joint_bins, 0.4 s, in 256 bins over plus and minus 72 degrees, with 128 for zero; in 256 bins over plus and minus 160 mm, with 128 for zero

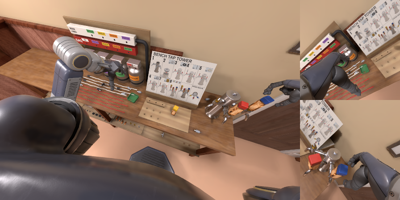R joints 76 91 -82 76 104 -64 -26, 532 -433 1115, 0 0 -100, 92 38 0, 50, tips 13 13 124, 23 79 126, 7 78 125, -10 40 66, -22 39 60. L joints 74 58 -50 130 60 -108 27, 381 295 1131, 0 0 -100, -100 0 0, 96, tips 15 12 123, 21 -106 124, 4 -106 125, -13 -107 122, -28 -104 102. Torso joints 659. Base. Camera 98 23 1506, 50 18 -85, 33 -94 0

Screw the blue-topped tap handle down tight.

130 126 129 134 128 127 126 128 130 130 128 128 128 128 128 128 128 128 128 128 128 128 128 128 128 128 128 128 128 128 255 128 128 128 128 128 128 128 128 128 128 128 128 128 128 128 128 128 128 128
